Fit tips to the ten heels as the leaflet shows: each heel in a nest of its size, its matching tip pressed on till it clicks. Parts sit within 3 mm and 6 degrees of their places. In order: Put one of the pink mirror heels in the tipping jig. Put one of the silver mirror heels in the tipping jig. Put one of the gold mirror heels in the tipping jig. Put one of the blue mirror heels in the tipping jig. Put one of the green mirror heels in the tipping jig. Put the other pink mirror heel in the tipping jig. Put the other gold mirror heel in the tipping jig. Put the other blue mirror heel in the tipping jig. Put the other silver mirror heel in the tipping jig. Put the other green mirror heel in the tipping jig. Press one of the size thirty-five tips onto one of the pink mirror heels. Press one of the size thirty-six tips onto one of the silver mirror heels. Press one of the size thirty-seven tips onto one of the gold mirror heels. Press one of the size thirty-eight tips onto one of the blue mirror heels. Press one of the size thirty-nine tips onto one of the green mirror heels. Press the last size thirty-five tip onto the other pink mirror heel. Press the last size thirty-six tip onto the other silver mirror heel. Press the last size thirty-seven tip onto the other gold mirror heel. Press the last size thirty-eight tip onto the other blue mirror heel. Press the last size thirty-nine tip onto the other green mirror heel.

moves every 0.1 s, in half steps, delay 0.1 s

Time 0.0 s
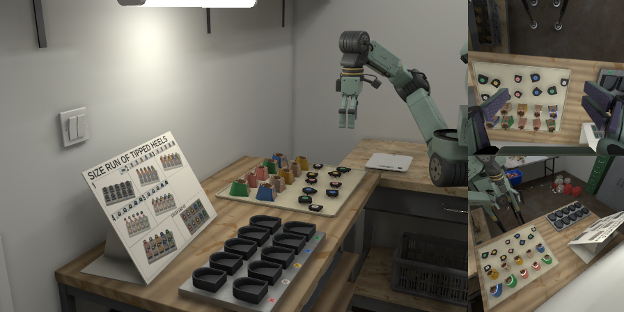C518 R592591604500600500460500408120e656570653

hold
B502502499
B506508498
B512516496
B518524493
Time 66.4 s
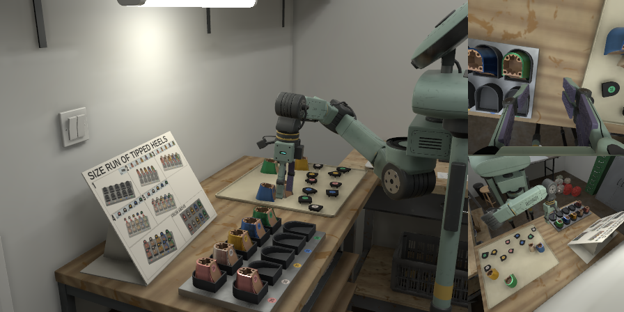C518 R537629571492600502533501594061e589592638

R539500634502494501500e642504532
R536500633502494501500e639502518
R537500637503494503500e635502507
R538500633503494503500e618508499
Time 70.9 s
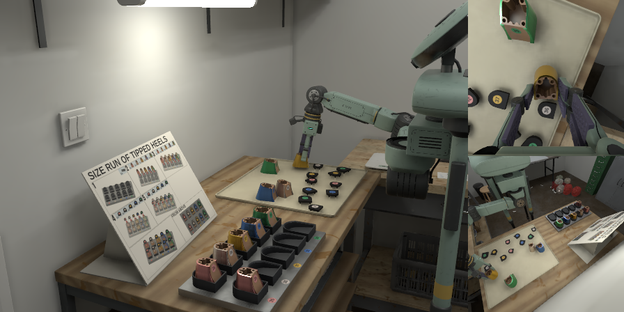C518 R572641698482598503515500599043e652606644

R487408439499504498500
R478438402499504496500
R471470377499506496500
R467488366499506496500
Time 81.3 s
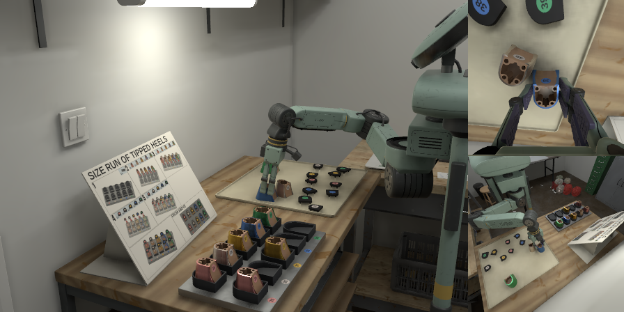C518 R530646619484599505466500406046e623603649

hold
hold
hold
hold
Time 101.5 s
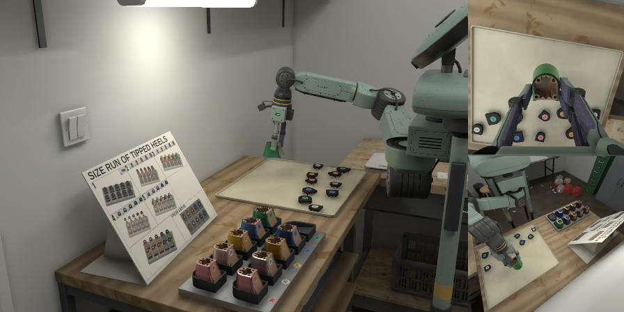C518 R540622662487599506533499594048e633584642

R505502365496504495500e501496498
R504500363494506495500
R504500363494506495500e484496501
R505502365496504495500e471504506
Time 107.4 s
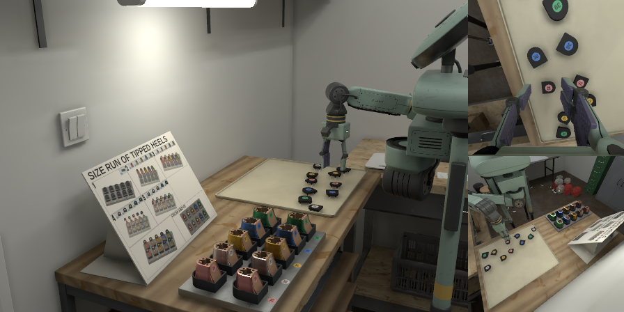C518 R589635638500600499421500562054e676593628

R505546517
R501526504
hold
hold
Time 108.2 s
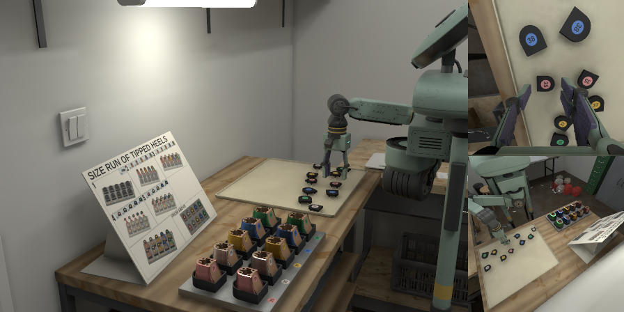C518 R591645643500600500418500557054e679599628

R500526500500500500489
R500520500
R500514500
hold
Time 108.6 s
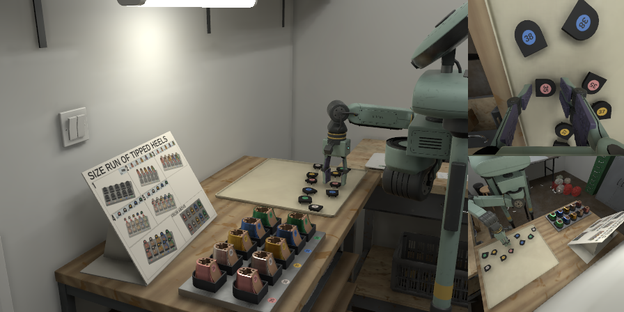C518 R591650643500600500418500557048e679602629

R500502500
hold
R500500500500500500482
hold
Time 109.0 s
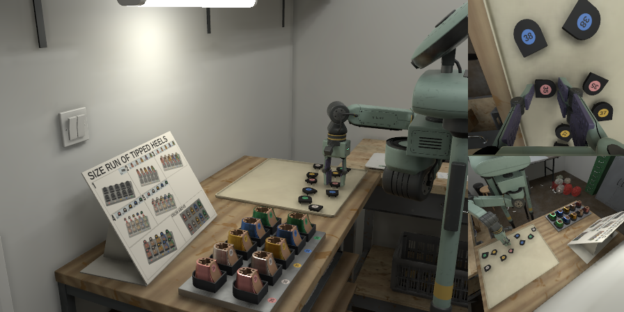C518 R591651643500600500418500557042e679602629

hold
hold
hold
hold
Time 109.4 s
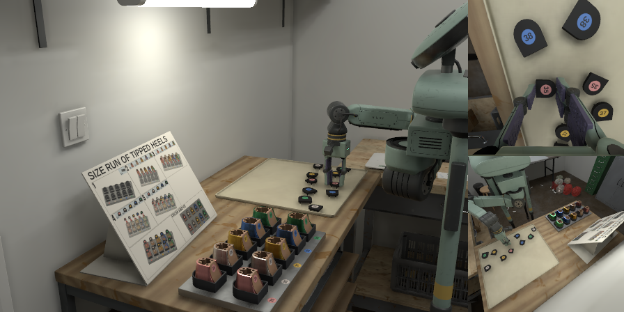C518 R591651643500600500418500557036e679602629

hold
hold
R500476500
R499448496
R492418486
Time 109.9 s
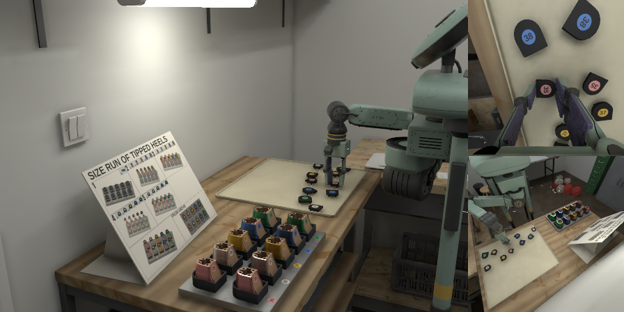C518 R591649643500600500418500557035e679602628

R479404471
R458414441500498500500
R440432413e446434509
R430466395
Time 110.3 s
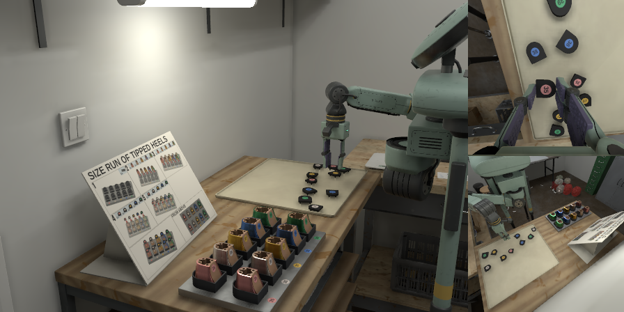C518 R587631637500600500418500557035e674592629

R424486389498498501500e416470535
R422498387498496501500e400494550
R424502387498496501500e385498550
R423502385498496501500e376488538
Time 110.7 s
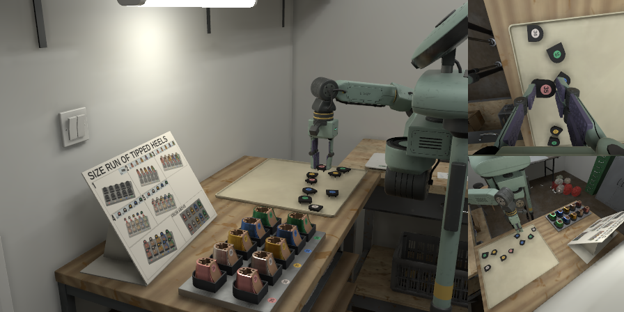C518 R571626615500600501417500556035e657583635

R421502383e362486527
R421502383498498501500e350496521
R421502383498496501500e335508512
R424500387e340506494
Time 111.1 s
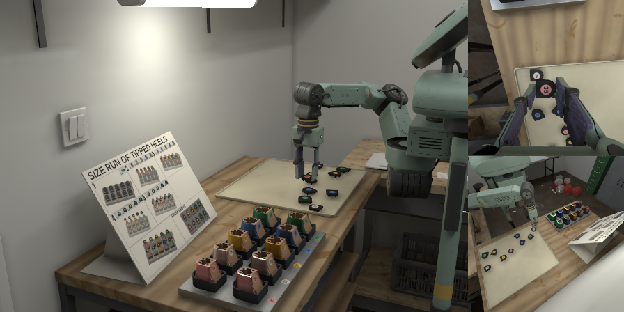C518 R555627591501600501416500554035e629581641

R424502387499496502500e340510480
R422502387e349502460
R421502385499498502500e350510448
R424502387498498501500e365506435
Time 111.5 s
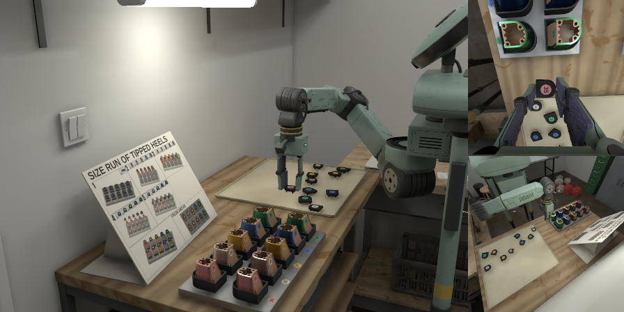C518 R540626568501600501414500551035e596581636

R421502385498496501500e375500422
R421502385499496502500e379512414
R421502385e390516409
R421502385499498502500
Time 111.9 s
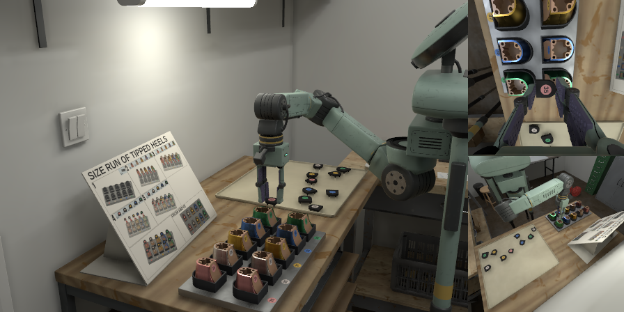C518 R524626545501600500413501549035e569582621

R421502383499498502500
R421502383499496502500
R421502385
R422502387499498502500
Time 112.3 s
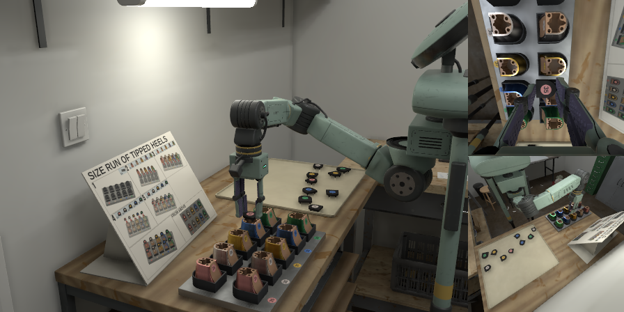C518 R508626521501600500412501548035e551583598

R422502389499498504500
R430504402
R441504417
R455502438
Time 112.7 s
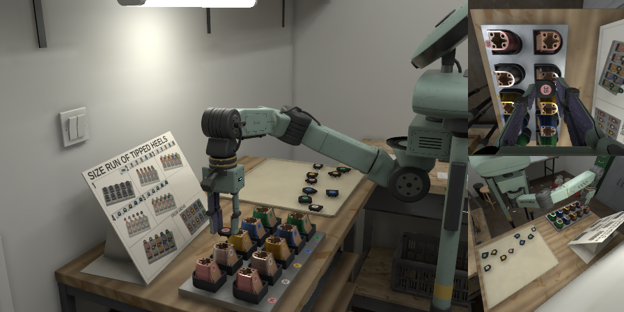C518 R493626499501600500411501546035e541585572

R468502455
R481502478
hold
R496502501500500500500
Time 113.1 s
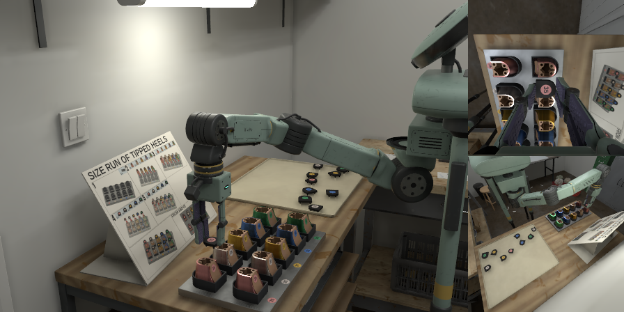C518 R486626489500600500411500546035e540586559

hold
hold
R495508489
R488514479
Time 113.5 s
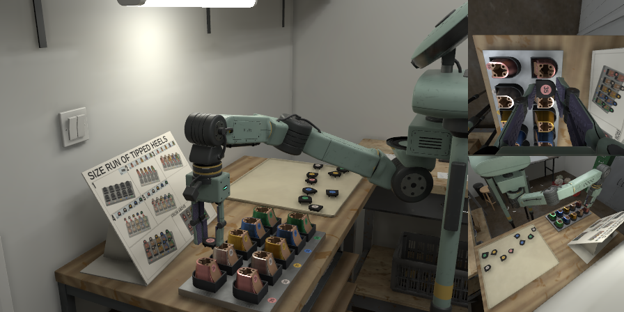C518 R486627489500600500411500546035e540587559

R486522473
R486522475
R491520484
R495516491
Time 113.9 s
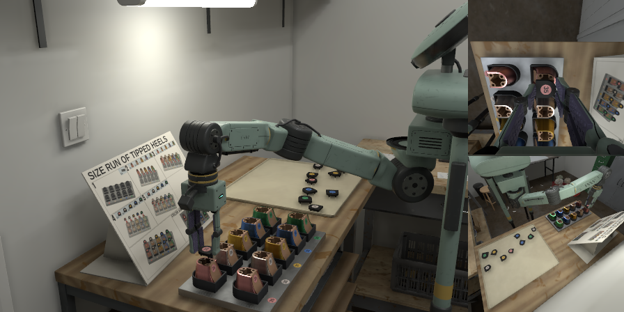C518 R483630484500600500411500546036e539589553

R498512499
R500508500
R501506502
R500508500
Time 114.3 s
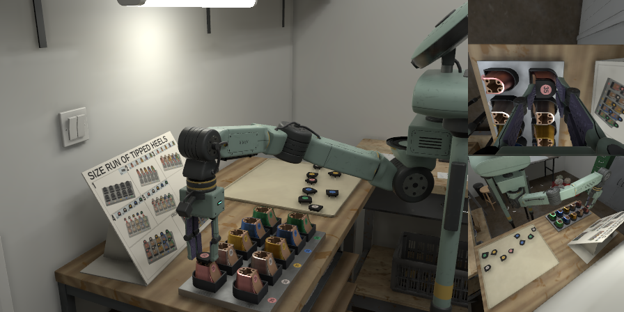C518 R483633483500600500411500546036e539590552

R500518500
R500528500
R500536500501500498500
R500542500
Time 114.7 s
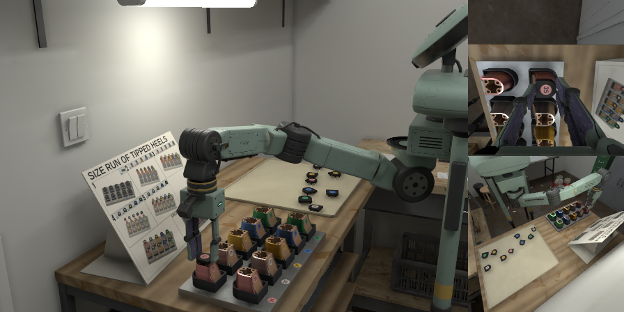C518 R483634483499600499411500546037e538591553

R500542500
hold
hold
R500518500501500498500
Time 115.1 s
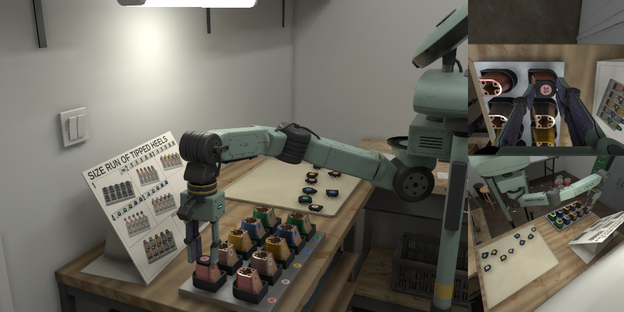C518 R483635483499600499411500546037e538592553

R500506500
R500502500
R502500499500500500516
R502500499500500500500
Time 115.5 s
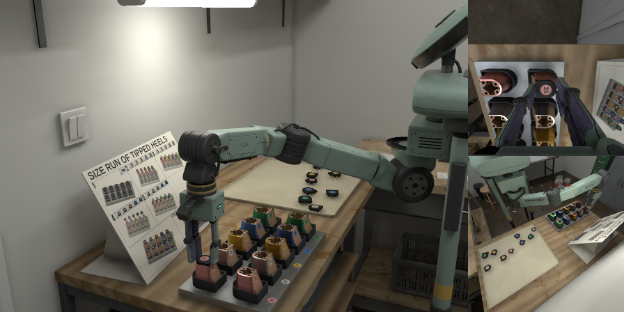C518 R483635483500600500411500546037e538591553

hold
hold
hold
hold
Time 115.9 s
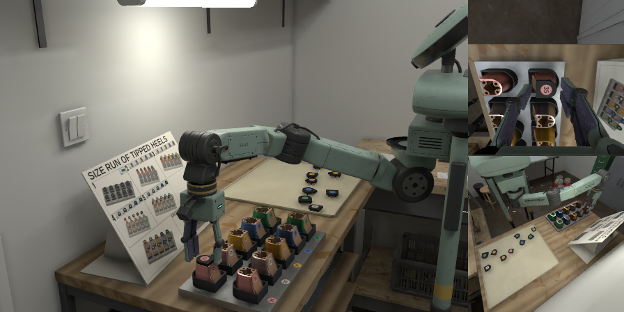C518 R483635483500600500411500546053e538591553

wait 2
R508482512
R520468527
R541468555
R561480582500502500504
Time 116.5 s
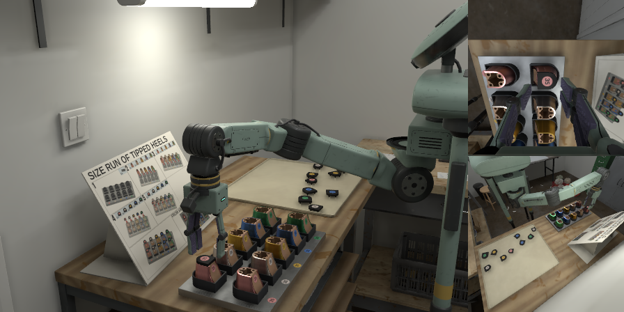C518 R486631487499600500411500546053e539589556

R573492602
R580498610499502498500
R581500608
R584500609501504496500
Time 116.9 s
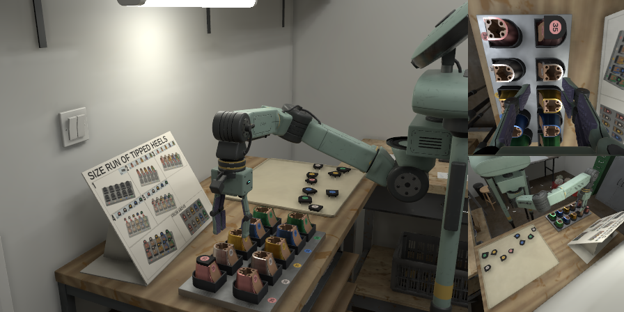C518 R501629507498600499412499548057e544584582

R582500610
R582500610501504498500
R582500610
R582500610501502498500e579514602
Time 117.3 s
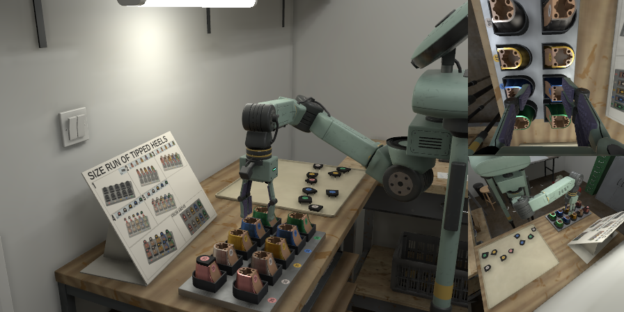C518 R518629530498600499413499550057e556583607

R582500612501502496500
R582500610501504496500
R582500610
R582500610501502498500
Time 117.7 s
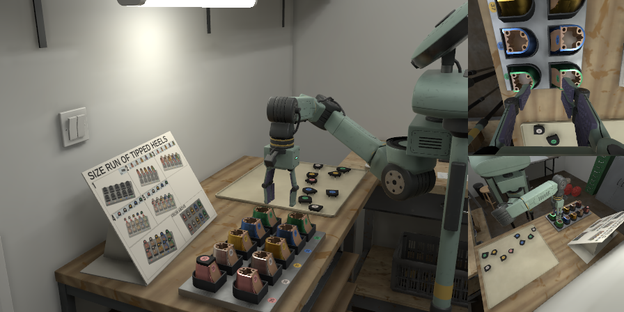C518 R534629552499600499414499551057e575586628

R582502612501504498500e627530572
R582504612e646518558
R581514608501502498500e664506540
R578528603501502498500e662514528
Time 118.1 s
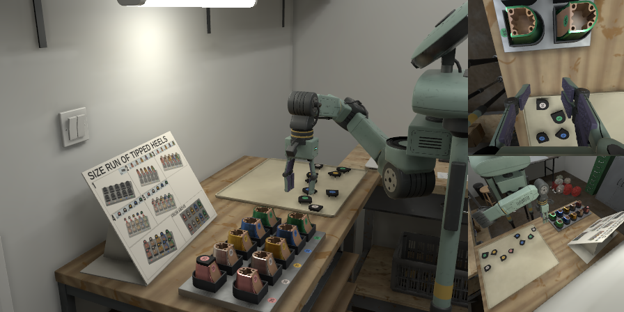C518 R551630575499600500415499553057e601592643

R564544584e643510511
R542556559499502498500e599518503
R525556535
R511544516
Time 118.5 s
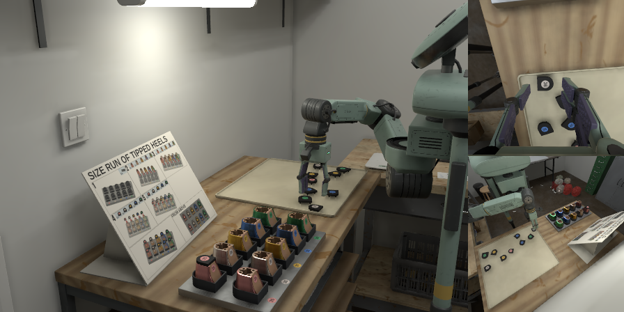C518 R563639590500600499416500554057e630595646

R504526505502500499500
hold
hold
hold
R500510500
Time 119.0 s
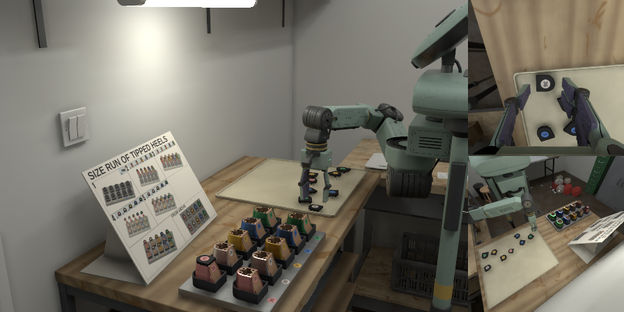C518 R564644591500600500416500554057e633598647

R500522500
R502528499
R502526499500500500489
R500520500
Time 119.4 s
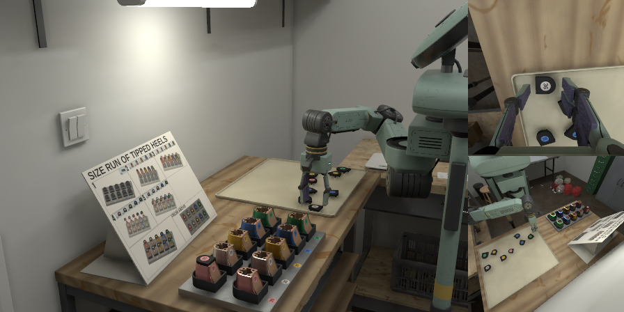C518 R564648591500600500416500554057e633600647

R500514500
R500506500
hold
hold
